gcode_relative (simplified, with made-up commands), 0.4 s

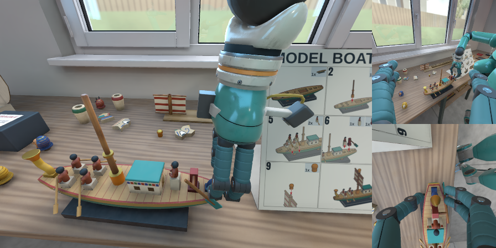R 315 -131 99, -2 8 -100, -91 40 5, 37, tips 0 -28 145, 12 27 146, -12 26 147. L 278 354 433, 50 -86 -11, -86 -51 -1, 126, tips 0 75 145, 12 -74 147, -12 -74 147. Base. Head -20 33. Camera 192 -30 292, 79 -29 -55, -34 -94 0

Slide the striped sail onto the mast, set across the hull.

T1 G91 G1 X-0.1 Y0.0 Z14.1 A0.0 B0.0 C0.0 S39.8
